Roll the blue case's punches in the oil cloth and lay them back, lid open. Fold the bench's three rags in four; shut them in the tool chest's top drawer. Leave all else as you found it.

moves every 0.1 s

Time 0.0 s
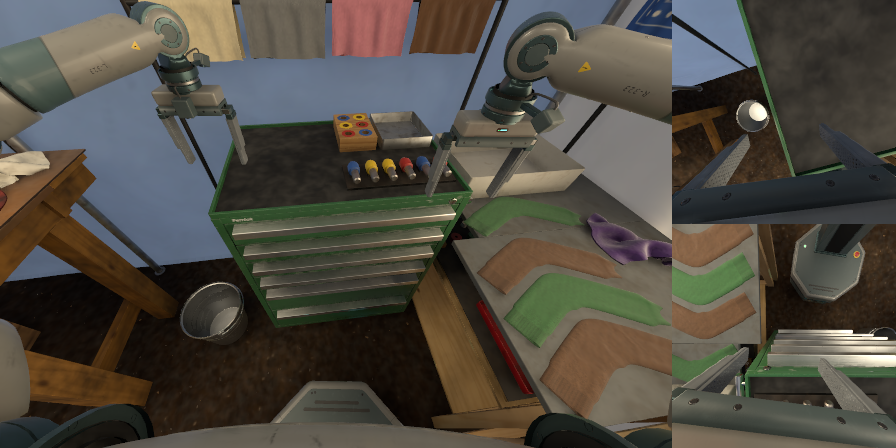C549 R568587350500600500400500501128e638532304 L421587382500600500600500499128e369534315 E501548

R500499499 L500499499
E491499
E470496
E438492
E404488
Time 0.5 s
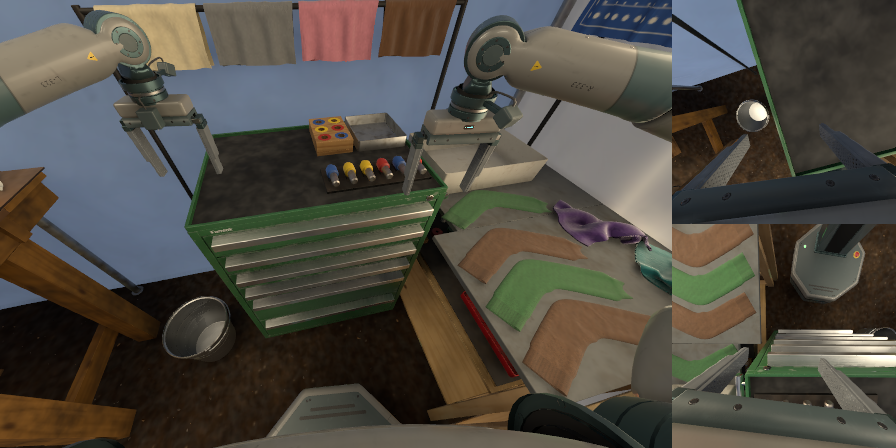C548 R556587356500600500400500491128e630532317 L406587373500600500600500509128e362534302 E495548

E375484
E356481
E350480
E356481
E374484
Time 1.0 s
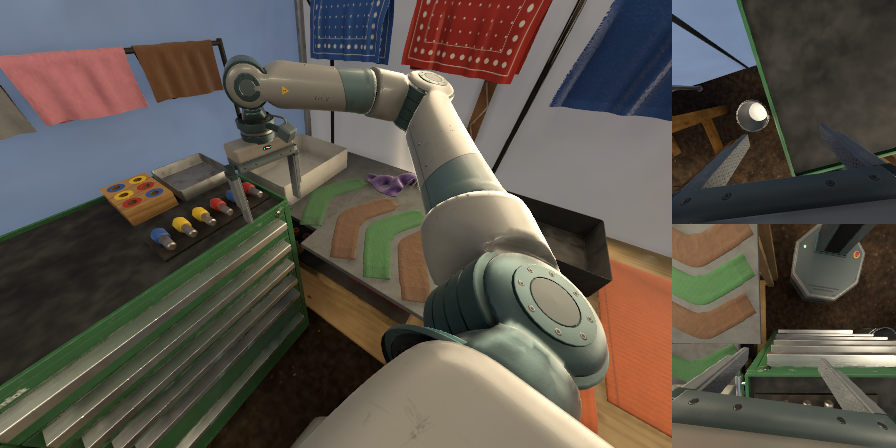C542 R451589359500600500435500424128e532534383 L333589266500600500565500576128e351537184 E451542

E403488
E440493
hold
hold
hold
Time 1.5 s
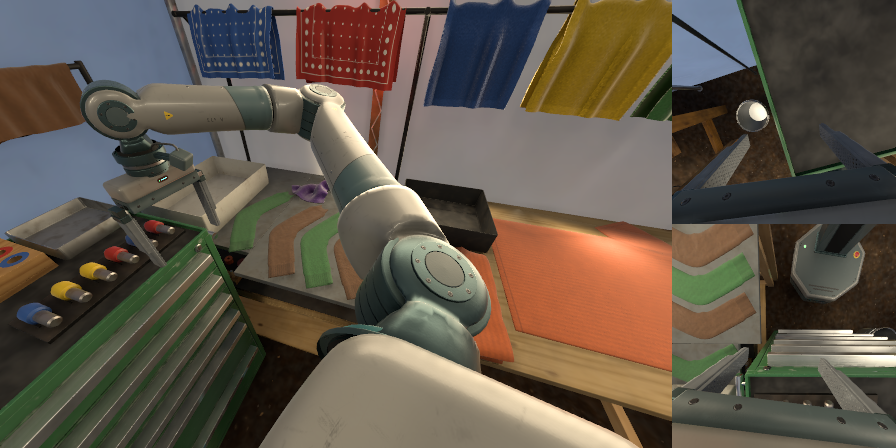C540 R418590341500600500458500409128e489535386 L329590219500600500542500591128e369537145 E435540

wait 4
E509499
E526499
E550498
E577497
E603496
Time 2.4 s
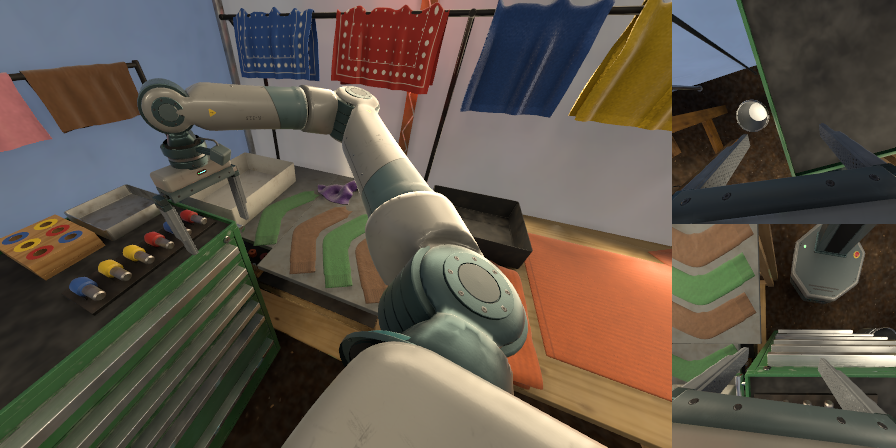C540 R437590353500600500444500417128e515535385 L330590247500600500556500583128e357537167 E444540

E626495
E646495
E662494
E674494
E682494
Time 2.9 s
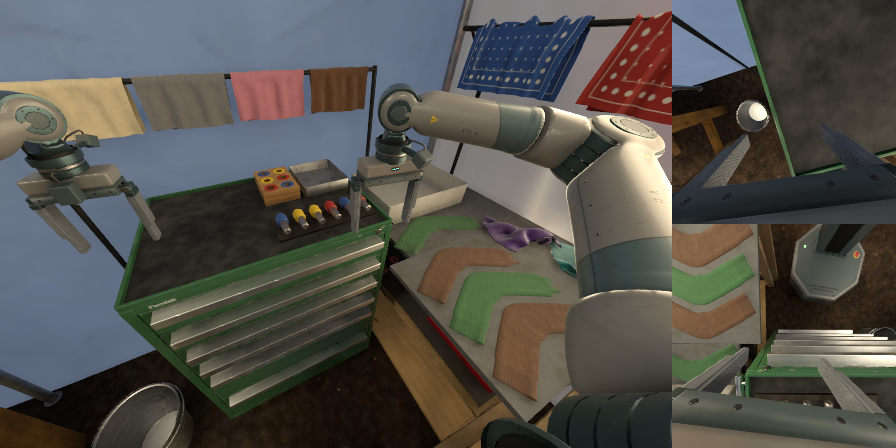C539 R526590364500600500405500469128e608536342 L377591347500600500595500531128e349538267 E482538

E685494
E683494
E676494
E664494
E647494
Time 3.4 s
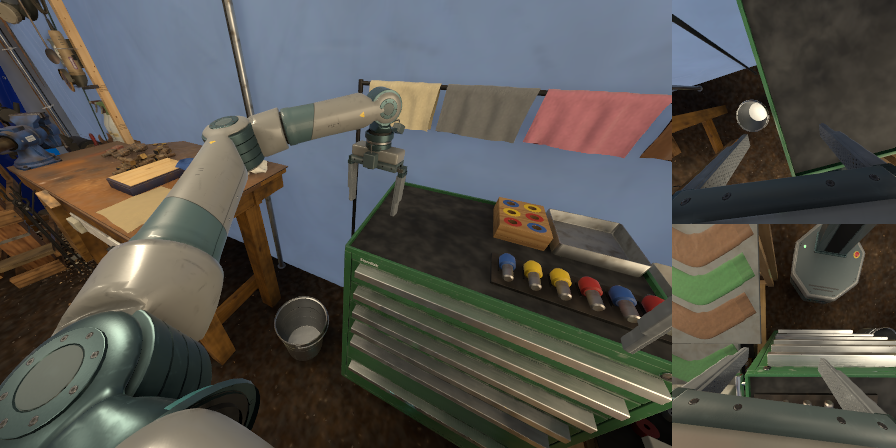C537 R625591284500600500420500560128e654536205 L524591396500600500580500440128e444539372 E537536

E627495
E604496
E579497
E551498
hold
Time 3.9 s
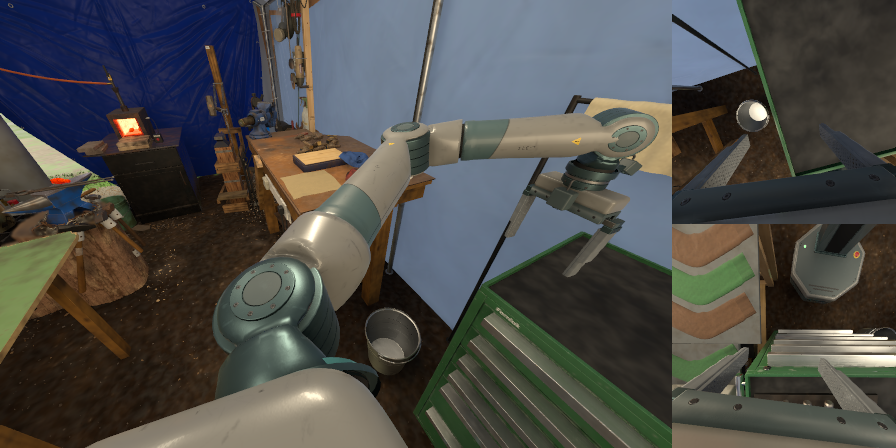C535 R635592203500600500468500595128e614537121 L615592352500600500532500405128e535539378 E571535

hold
hold
hold
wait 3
E495500
E481499
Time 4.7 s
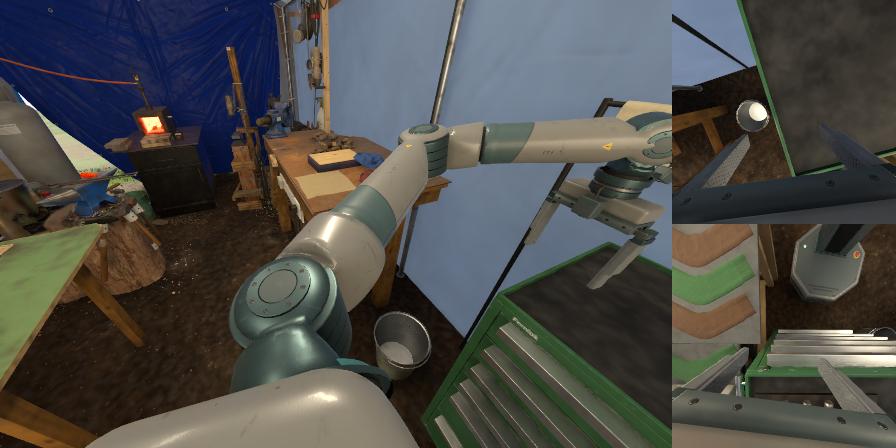C535 R633592194500600500473500596128e608537114 L622592345500600500527500404128e544539376 E575535

E461498
E436496
E412495
E389493
E368492
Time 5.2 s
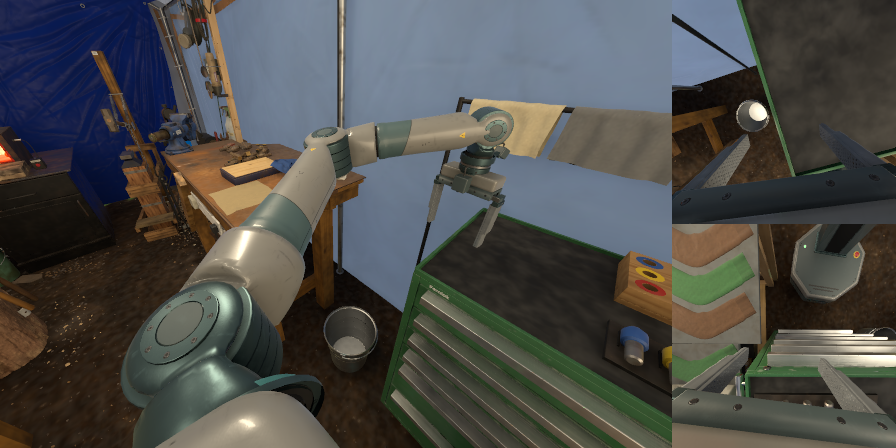C534 R636592249500600500438500578128e643537166 L567593384500600500562500422128e483540381 E552534

E350491
E335490
E323489
E315488
E311488
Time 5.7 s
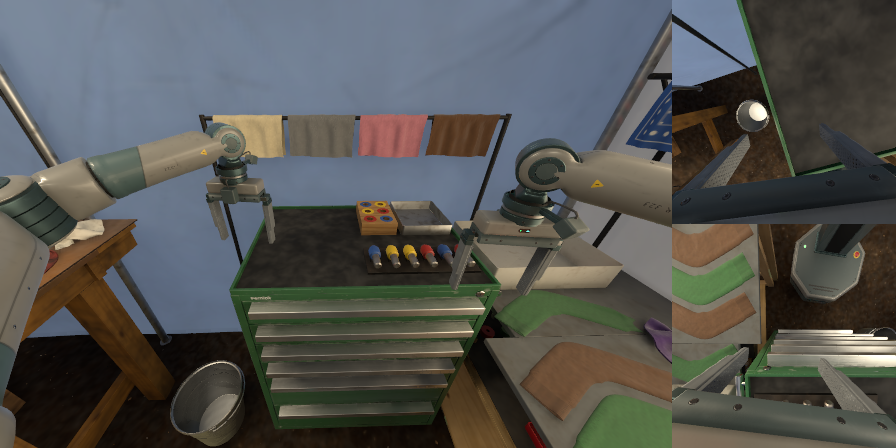C531 R568594347500600500400500501128e638539300 L420594378500600500600500499128e369541311 E501530

E311488
E315489
E322489
E334490
E348490
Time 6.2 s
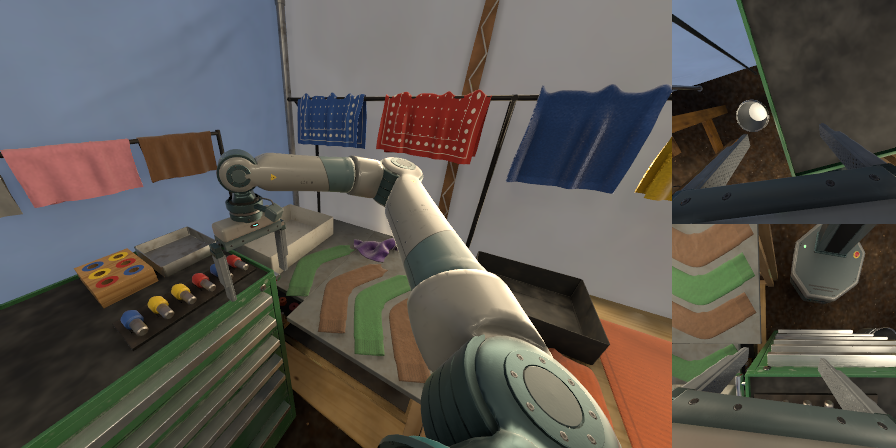C528 R453595357500600500434500425128e534540380 L333595265500600500566500575128e351542183 E451527

E367492
E387493
E411494
E436496
E461498
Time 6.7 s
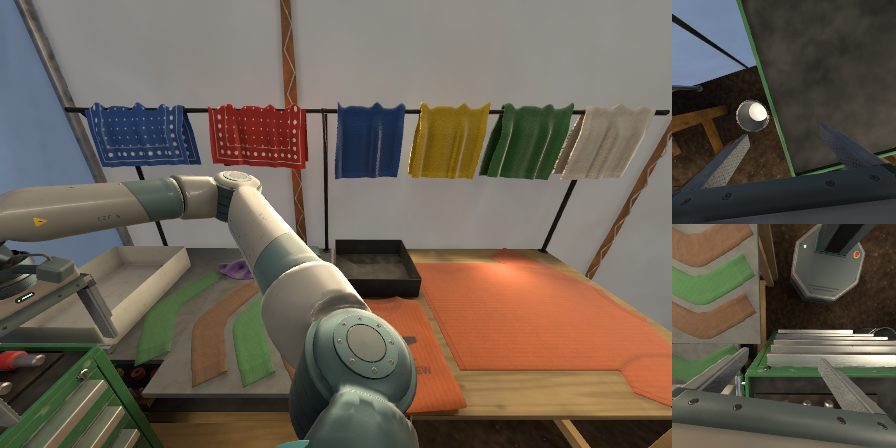C525 R387596307500600500489500401128e440541372 L341596164500600500511500599128e403543106 E417525

hold
hold
hold
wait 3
E501500
E513503
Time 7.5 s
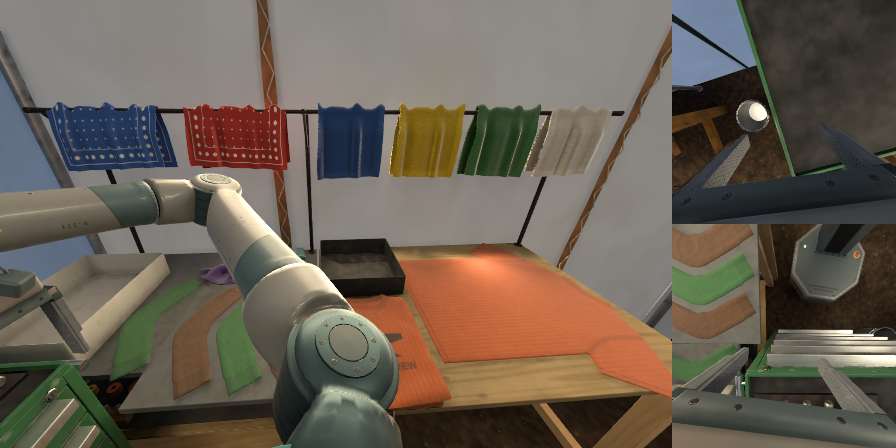C525 R383596303500600500493500400128e434541370 L344596157500600500507500600128e408543102 E414525

E535509
E566517
E598526
E627534
E648540
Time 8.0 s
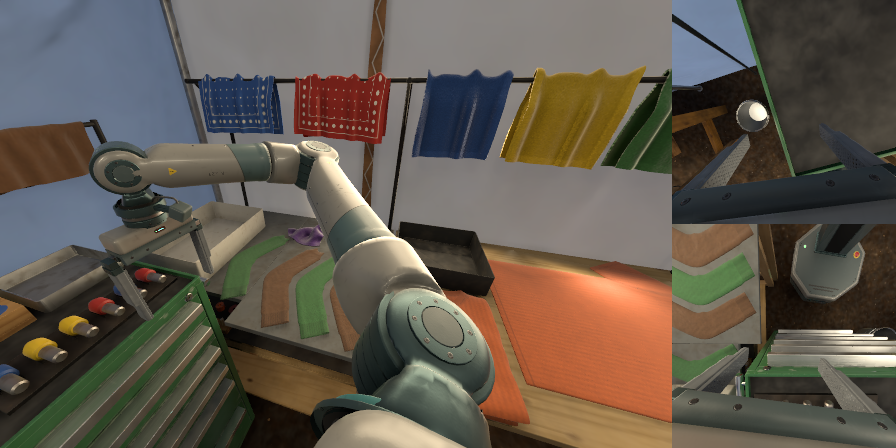C530 R416594338500600500460500409128e487539384 L329594215500600500540500591128e371541141 E434530

E661543
E664544
E658542
E643538
E620532
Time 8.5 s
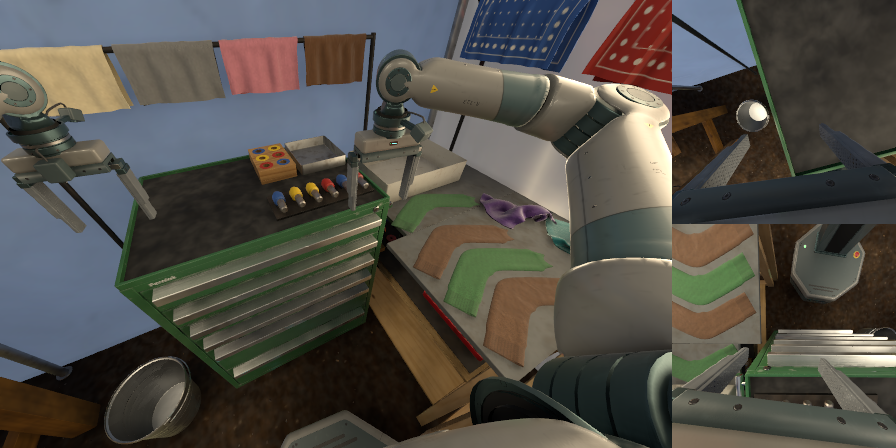C544 R534588363500600500403500474128e614534337 L383589354500600500597500526128e352536276 E485544

E590524
E555515
hold
hold
hold
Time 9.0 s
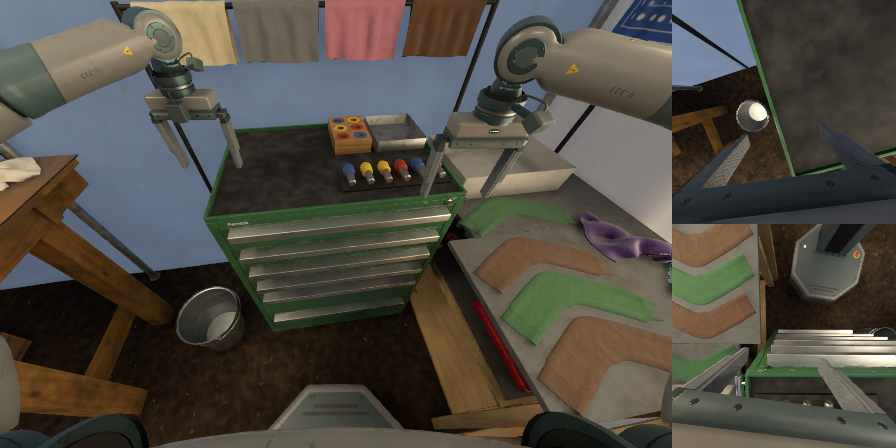C548 R566587352500600500400500499128e637532306 L418587380500600500600500501128e368534312 E500548

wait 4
R500496499e499497502 L500496499e502497502
R500489499e499491502 L500489499e502491502
R500480499e499482502 L500480499e502482502
R500472498e499474501 L500472498e502474502
R500465498e498469501 L500464498e503469502
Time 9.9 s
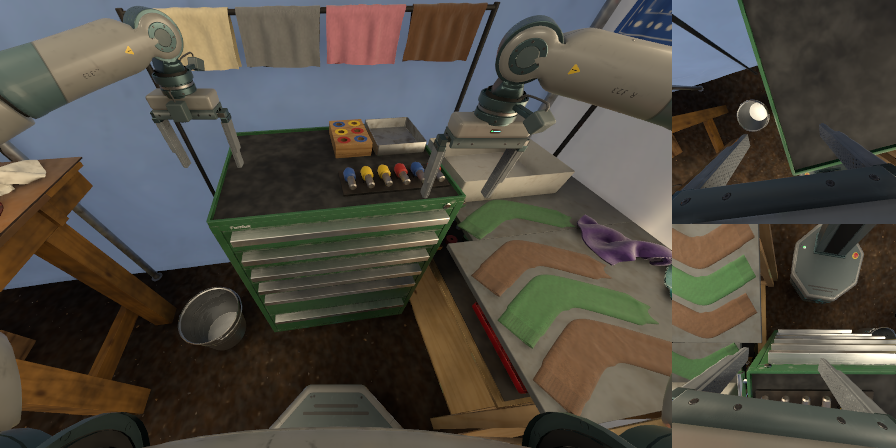C548 R566587351500600500400500499128e637532306 L418587380500600500600500501128e368534312 E500548

R500465498e498470501 L500465498e503470502
R500468499e498473502 L500468499e503473502
R500471499e498474502 L500471499e503474502
R500473499e498475502 L500473499e502475502
R500474499e499475502 L500474499e502475502
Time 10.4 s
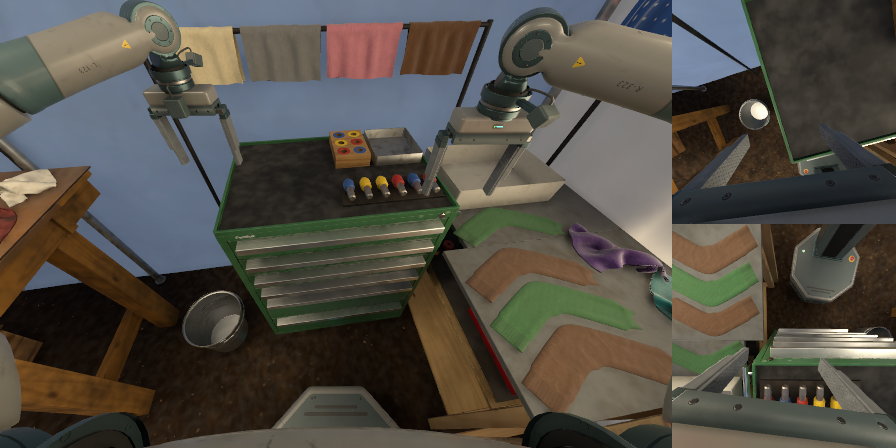C548 R566585351500600500400500499128e637530306 L418585380500600500600500501128e368532312 E500548

R500472499e499473502 L500472499e502473502
R500471499e499472502 L500471499e502472502
R500470499e499471502 L500470499e502471502
R500473499e499472502 L500473498e501473502
R500480499e499478502 L500480498e501478502
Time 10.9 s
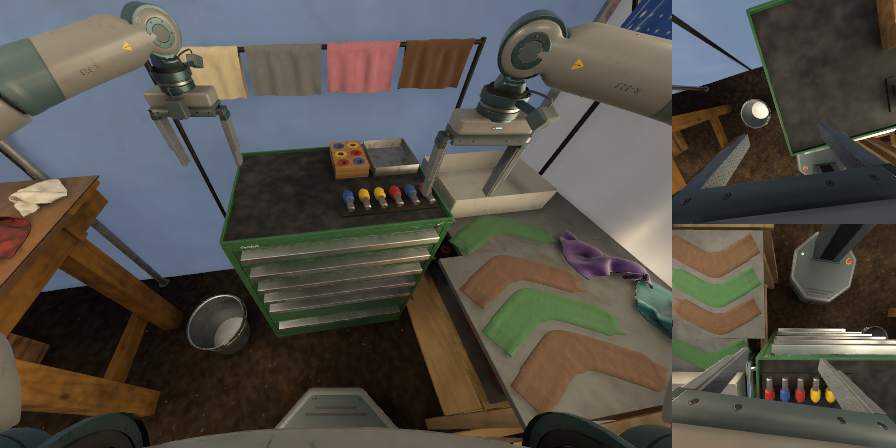C548 R566586351500600500400500499128e637532306 L418586380500600500600500501128e368534312 E500548

hold
L500495499
hold
hold
hold
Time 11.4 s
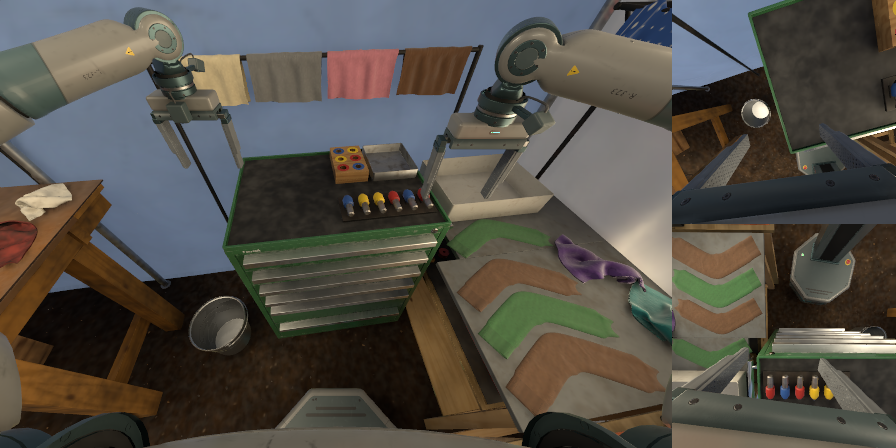C548 R566587351500600500400500499128e637532306 L418588380500600500600500501128e368535312 E500548

R500498498
hold
B499502500
B497509502
B492519506
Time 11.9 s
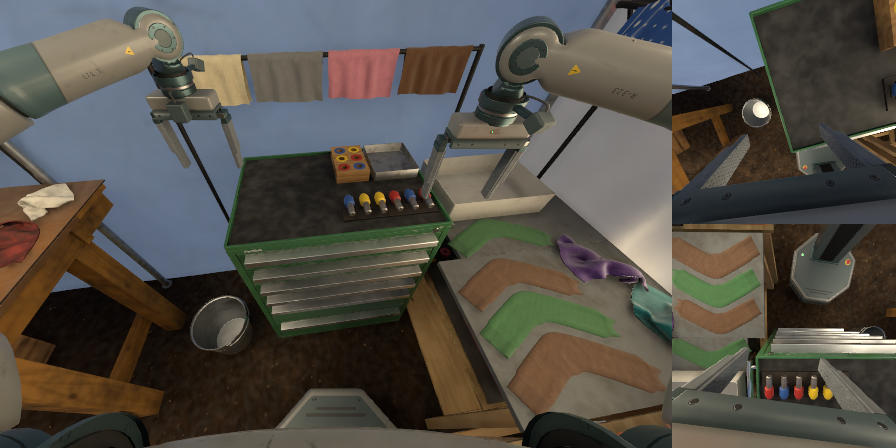C548 R566588351500600500400500499128e636532305 L418587380500600500600500501128e367534312 E500548

B487531510
B483542512
B480552514
B477558517
B475561518
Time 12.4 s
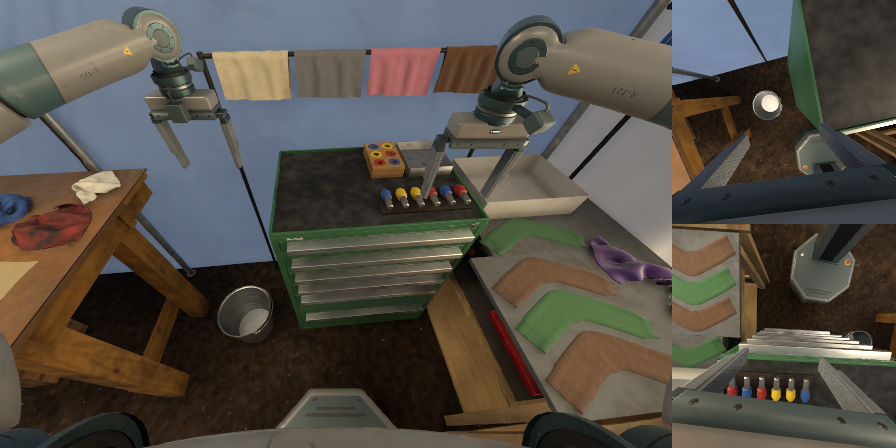C548 R566587351500600500400500499128e641532306 L418588380500600500600500501128e371534314 E500548

B475561518
B475560518
B476557517
B479552515
B483544513
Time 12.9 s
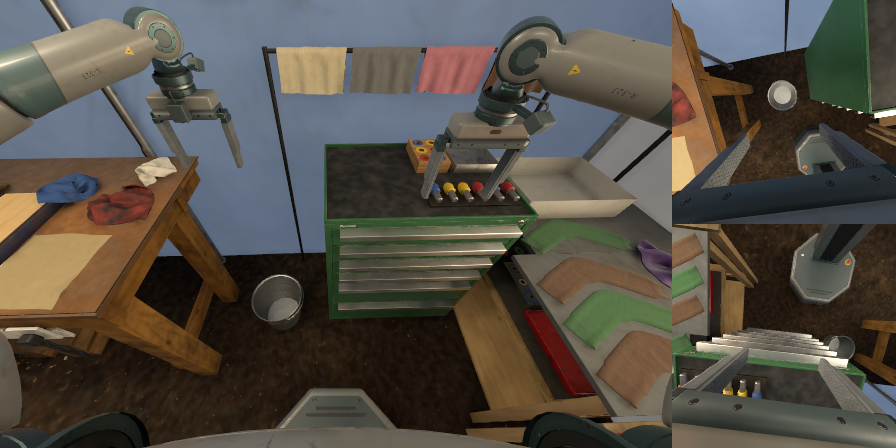C548 R566587351500600500400500499128e638532306 L418587380500600500600500501128e369534313 E500548

B487534511
B491523507
B496511503
B499504501
B500505500
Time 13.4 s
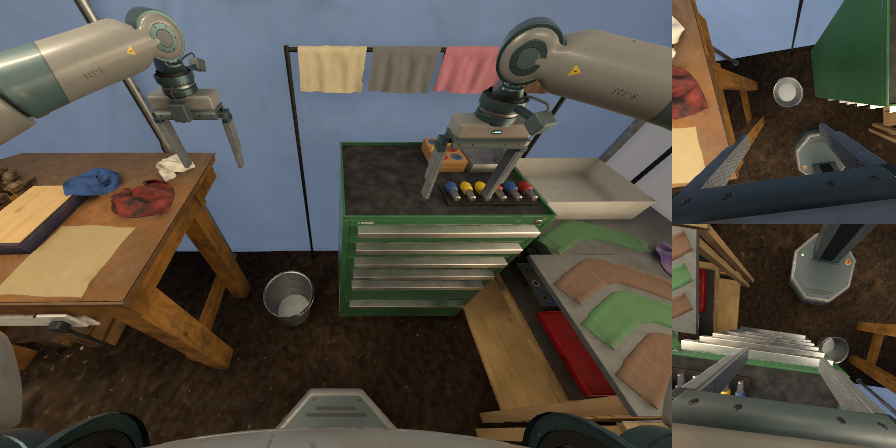C548 R567587352500600500400500499128e637533306 L419587380500600500600500501128e369534313 E500548

B500511500
B500517500
B500523500
B500528500
B500533500
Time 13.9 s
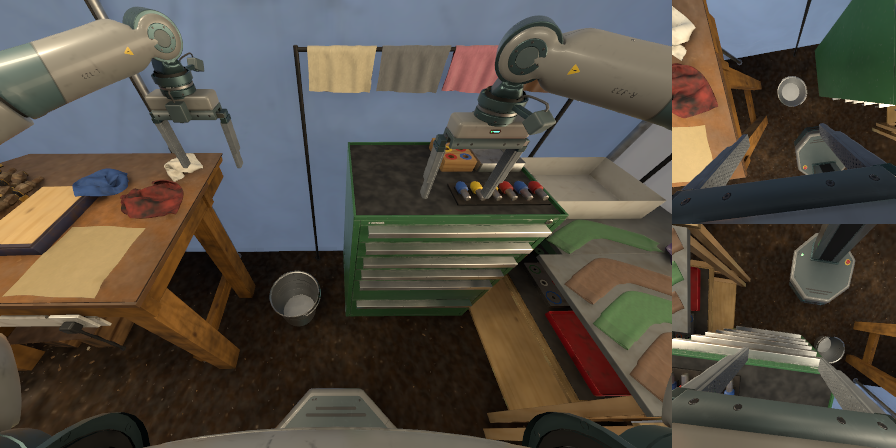C548 R566587351500600500400500499128e638532306 L418587380500600500600500501128e369534312 E500548

B500537500
B500541500
B500545500
B500550501
B500555501
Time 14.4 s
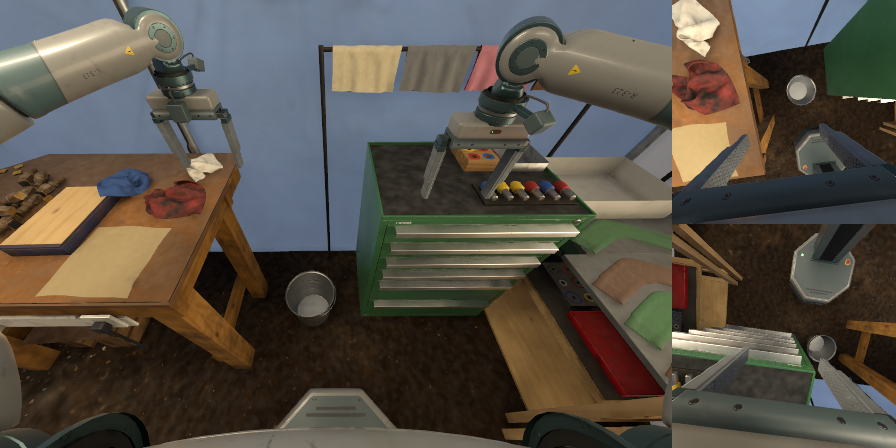C548 R566587351500600500400500499128e636532306 L418587380500600500600500501128e367534312 E500548

B500558501
B500561500
B500564500
B500568501
B500570501
